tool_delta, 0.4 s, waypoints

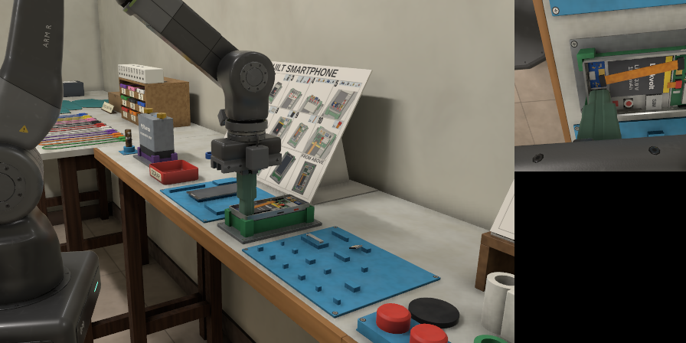R -17 288 810, 0 100 0, 85 0 52, 0. Camera 333, 0 27 96, 100 0 0

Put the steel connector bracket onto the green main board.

R485511486
